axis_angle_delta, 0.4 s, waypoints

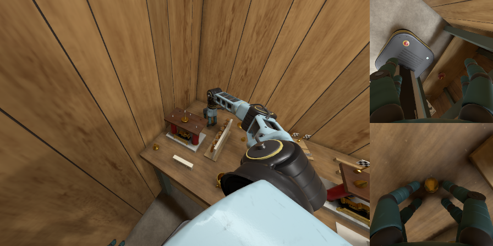R 452 -586 776, 0 0 -100, -86 51 0, 38, tips 19 -27 131, 19 27 131, -19 27 131, -19 -27 131. L 239 171 709, 11 -37 -92, 67 -65 34, 112, tips 19 66 131, 19 -66 131, -19 -66 131, -19 66 131. Base. Head -42 45. Camera 112 -56 1374, 53 -47 -71, -67 -74 0

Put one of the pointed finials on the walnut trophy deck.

right position: 0.1 -0.1 0.0; gripper: 1.8; thumb: 0.0 1.2 0.0; index: 0.0 -1.2 0.0; middle: 0.0 -1.2 0.0; ring: 0.0 1.2 0.0
left position: 0.0 0.0 0.0
base: 0.0 0.0 0.0
